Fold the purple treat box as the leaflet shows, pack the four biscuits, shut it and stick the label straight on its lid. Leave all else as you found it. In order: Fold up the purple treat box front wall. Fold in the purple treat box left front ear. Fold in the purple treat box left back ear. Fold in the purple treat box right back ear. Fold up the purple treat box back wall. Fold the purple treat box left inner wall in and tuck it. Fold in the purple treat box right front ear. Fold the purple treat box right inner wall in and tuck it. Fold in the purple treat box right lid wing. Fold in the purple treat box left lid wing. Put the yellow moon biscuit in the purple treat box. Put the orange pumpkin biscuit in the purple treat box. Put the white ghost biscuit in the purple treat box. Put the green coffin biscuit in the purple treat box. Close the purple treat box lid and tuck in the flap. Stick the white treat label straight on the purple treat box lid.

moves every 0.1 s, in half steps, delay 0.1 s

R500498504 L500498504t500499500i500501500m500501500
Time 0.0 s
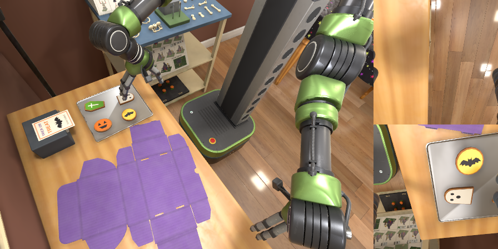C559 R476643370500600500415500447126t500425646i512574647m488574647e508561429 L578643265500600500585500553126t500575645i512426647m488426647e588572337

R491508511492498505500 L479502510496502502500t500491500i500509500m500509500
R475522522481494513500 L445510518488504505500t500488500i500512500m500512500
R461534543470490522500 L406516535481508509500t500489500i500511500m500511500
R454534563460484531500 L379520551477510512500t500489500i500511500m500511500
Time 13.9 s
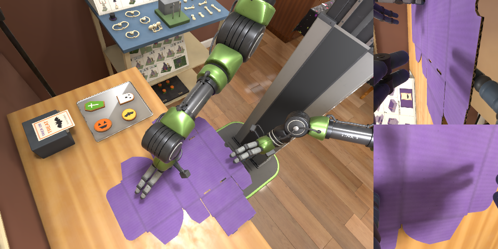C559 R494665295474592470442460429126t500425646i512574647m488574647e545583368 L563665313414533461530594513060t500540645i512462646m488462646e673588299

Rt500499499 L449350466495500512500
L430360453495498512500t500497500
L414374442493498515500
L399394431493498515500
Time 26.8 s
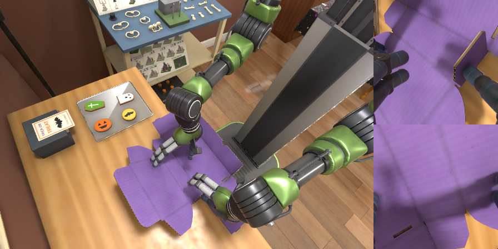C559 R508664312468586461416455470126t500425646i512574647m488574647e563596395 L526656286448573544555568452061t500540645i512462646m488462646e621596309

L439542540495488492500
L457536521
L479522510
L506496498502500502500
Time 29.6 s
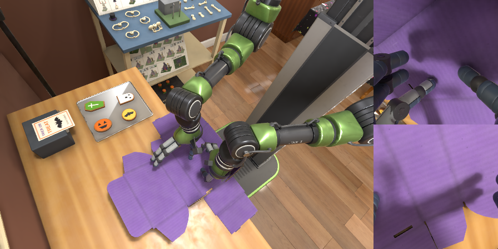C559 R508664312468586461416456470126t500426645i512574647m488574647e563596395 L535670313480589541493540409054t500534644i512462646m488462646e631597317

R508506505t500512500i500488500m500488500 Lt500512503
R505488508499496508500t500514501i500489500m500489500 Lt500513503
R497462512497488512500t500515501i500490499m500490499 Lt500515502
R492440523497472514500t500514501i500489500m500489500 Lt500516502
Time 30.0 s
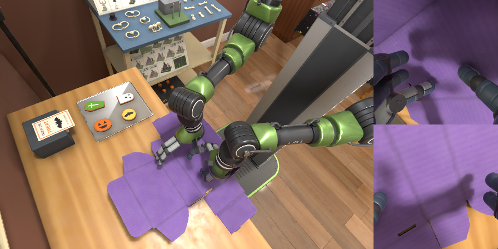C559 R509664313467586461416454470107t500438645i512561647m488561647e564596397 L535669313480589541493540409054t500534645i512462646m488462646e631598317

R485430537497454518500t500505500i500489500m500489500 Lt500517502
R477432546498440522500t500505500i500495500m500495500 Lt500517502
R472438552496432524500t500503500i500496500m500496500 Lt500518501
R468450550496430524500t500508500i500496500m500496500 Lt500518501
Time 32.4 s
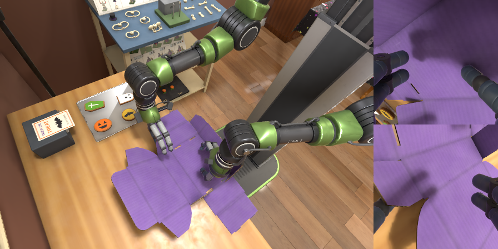C559 R498657321536570438536429440082t500449645i512548647m488548647e551593393 L535669314480589541493540409058t500538645i512462646m488462646e631597317

R558492420510538503500
R544520413510528503500t500502500 Lt500526499
R528542422508518501500
R516546439506508502500
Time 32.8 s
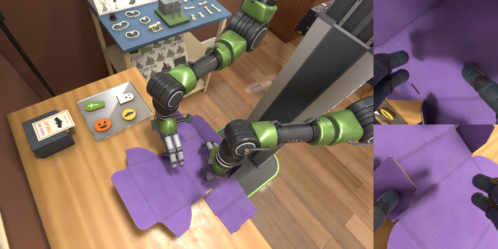C559 R507656309521575437525434429082t500449645i512548647m488548647e558595393 L535669314480589541493540409059t500538645i512462646m488462646e631597317

R507536463t500502500
R501512490
R495486514498500498500
R483466547494494496500
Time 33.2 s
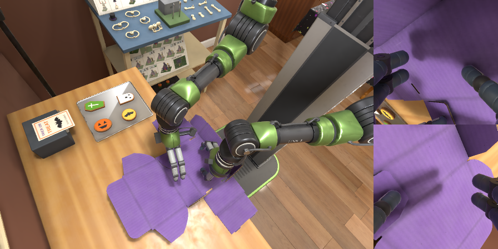C559 R508661303519576438524435427080t500451645i512548647m488548647e557594389 L535669314480589541493540409059t500538645i512462646m488462646e631597317

R470454580490484495500
R459450605486476495500t500499500 Lt500525500
R458450619481476493500
R468454611481482491500
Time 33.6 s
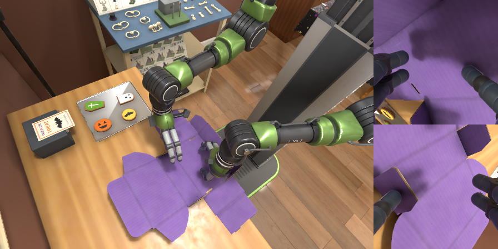C559 R504653316527572436528430434080t500451645i512548647m488548647e558595395 L535669314480589541493540409059t500538645i512462646m488462646e631597317

R480458590483492493500t500499500
R492468559490498495500
R496480528
hold
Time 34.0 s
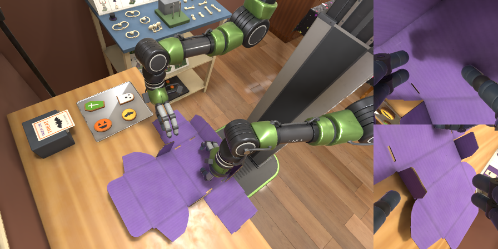C559 R501646331533565431528424442081t500450645i512548647m488548647e561596401 L535669314480589541493540409059t500538645i512462646m488462646e631597317

Lt500526499
hold
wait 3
R498502496
R496504494
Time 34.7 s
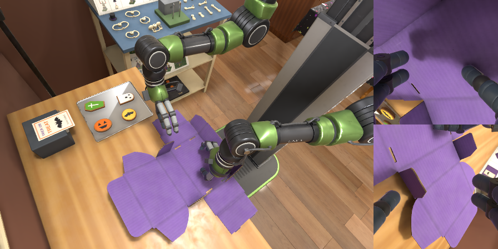C559 R501645331533564431528424442081t500450645i512548647m488548647e562596402 L535669314480589541493540409059t500538645i512462646m488462646e631597317

hold
Lt500527499
hold
R498502498
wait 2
R495500508503512520500
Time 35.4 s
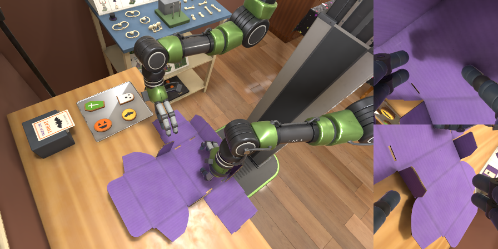C559 R500646331533564431528424442081t500450645i512548647m488548647e561596402 L535669314480589541493540409059t500539646i512462646m488462646e631597317

R489498519509524541500 Lt500527498
R486494531513534563500
R483492537513538575500 Lt500528498
R479492544510538585500
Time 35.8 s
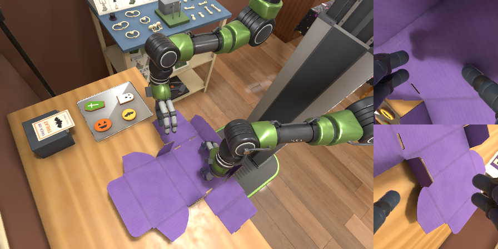C559 R498646334513571431535432436081t500450645i512548647m488548647e570597406 L535669314480589541493540409059t500539645i512462646m488462646e631597317

R475494546509534594500
R471494548503522598500
R469496544499510598500
R471498540493496595500
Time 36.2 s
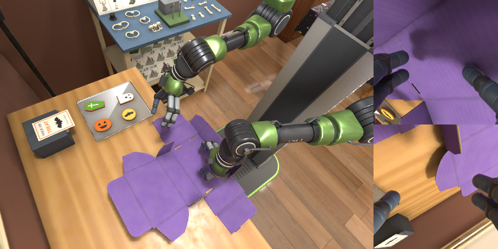C559 R493644342463569438549458424081t500450645i512548647m488548647e586596420 L535669314480589541493540409060t500539645i512462646m488462646e631597317

R472504534488486585500
R476508526483474567500
R477514518477464548500
R478520508472454522500
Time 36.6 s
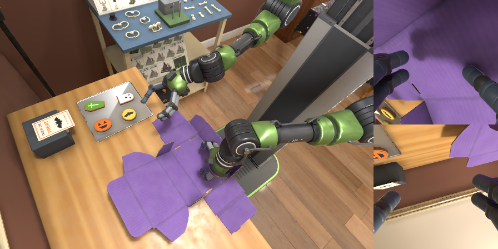C559 R487643349438540432568484428081t500450645i512548647m488548647e595593428 L535669314480589541493540409060t500539645i512462646m488462646e631597317

R482530499468448500500
R485532485467442486500
R488528473467436482500 Lt500526499
R491524461476428476500
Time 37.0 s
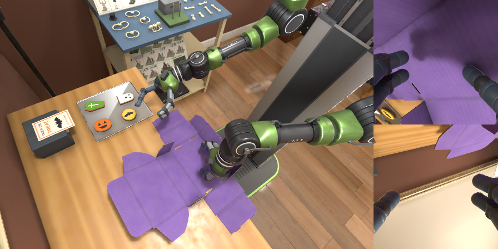C559 R485646349458522412586479453081t500450645i512548647m488548647e596594418 L535669314480589541493540409060t500539645i512462646m488462646e631597317

R497526452490424467500
R500526446509424453500
R504528444526428442500
R504524444542436439500
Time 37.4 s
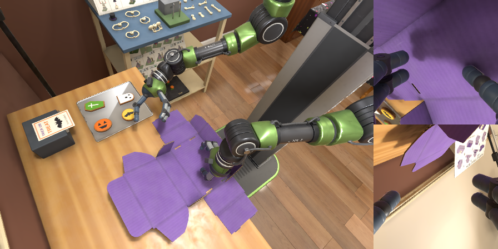C559 R485650342500516401592461494081t500450645i512548647m488548647e577597410 L535669314480589541493540409060t500539645i512462646m488462646e631597317

R506522443554444440500
R506520443558454446500
R506516447559464454500 Lt500526499
R503510462544478469500
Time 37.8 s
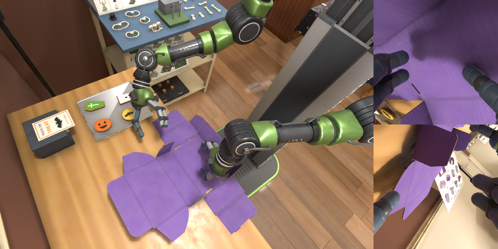C559 R487654333540532414572431508081t500450645i512548647m488548647e555595404 L535669314480589540493540409060t500539645i512462646m488462646e631597317

R502504478
R501502490
hold
hold
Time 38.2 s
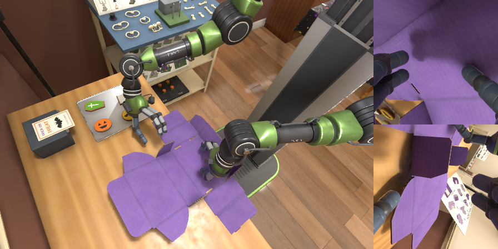C559 R488656329553540425561421501081t500450645i512548647m488548647e546593399 L535669314480589541493540409059t500539645i512462646m488462646e631597317

hold
R505510490
R513520481
R524534468
